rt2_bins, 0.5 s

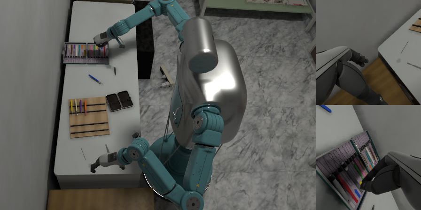R 505 -471 228, 2 -37 -93, 100 7 -1, 0, tips 15 41 125, 16 52 126, 6 44 72. L 465 322 334, 0 0 -100, -100 0 0, 96, tips 15 12 123, 21 -106 124, 4 -106 125. Base. Camera 471 874 1598, -15 -56 -82, -99 9 13

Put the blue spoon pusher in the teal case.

0 128 140 143 185 132 152 255 128 128 128 128 128 128 128 128 128 128 128 128 128 128 128 0 128 128 128 128 128 128 128 128 128 128 128 128
